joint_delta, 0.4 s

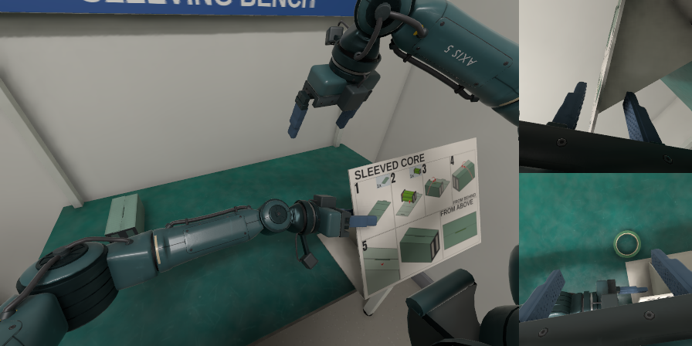R joints 112 66 -78 114 -86 100 -132, 437 -298 1101, 38 0 -92, 1 -100 0, 109. L joints 69 -13 -93 73 126 -15 154, 319 -360 924, -18 -96 -21, 86 -4 -51, 47. Torso joints 329. Base. Head -22 36. Camera 110 -33 1273, 75 -31 -59, -38 -92 0

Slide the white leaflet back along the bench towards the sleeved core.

L487464505455497493489500 B500500500 E500500
